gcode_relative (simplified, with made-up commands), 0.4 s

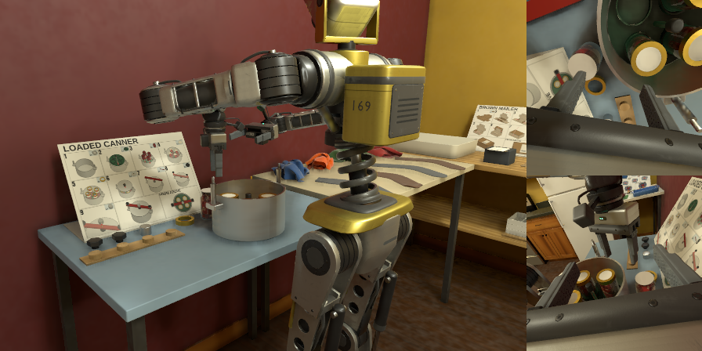R 478 -63 261, -18 98 -13, 98 18 0, 100. L 452 78 177, 0 0 -100, -89 45 0, 74. Base. Camera -542 821 469, 70 -67 -24, -69 -73 0

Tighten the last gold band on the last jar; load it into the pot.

T1 G91 G1 X-0.4 Y-4.5 Z0.9
T2 G91 G1 X4.2 Y4.4 Z-1.0 A0.0 B0.0 C3.0 S74.1
M100 (base) 0.3 0.0 0.0
